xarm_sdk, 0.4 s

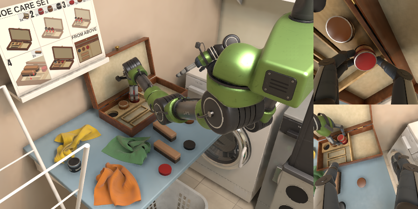R 528 -241 1102, 64 0 -77, -14 -98 -11, 126, tips 0 -75 146, 12 74 147, -12 74 147. L 767 -92 942, 10 -9 -99, 73 -67 14, 44, tips 0 30 145, 12 -31 147, -12 -31 146. Base. Camera -179 808 1815, 53 -61 -59, -75 -66 -1
right.set_servo_cartesian([528.1, -240.9, 1101.9, -171.5, -39.2, -13.2])
right.set_gripper_position(850)
right.move_thumb(0.0, -74.9, 145.6)
right.move_index(11.5, 73.7, 146.7)
right.move_middle(-11.5, 73.7, 146.7)
left.set_servo_cartesian([766.7, -91.6, 941.9, 172.1, -0.1, 47.4])
left.set_gripper_position(299)
left.move_thumb(0.0, 30.4, 144.5)
left.move_index(11.5, -31.1, 146.6)
left.move_middle(-11.5, -30.9, 146.3)
base.move(0.0, 0.0, 0.0)

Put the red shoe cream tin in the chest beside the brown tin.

right.set_servo_cartesian([528.0, -240.8, 1101.9, -171.5, -39.1, -13.2])
right.move_thumb(0.0, -74.8, 145.6)
left.set_servo_cartesian([765.6, -92.3, 935.1, 172.0, -0.1, 47.5])
left.set_gripper_position(201)
left.move_thumb(0.0, 14.4, 140.3)
left.move_index(11.5, -17.5, 143.9)
left.move_middle(-11.5, -19.0, 143.7)
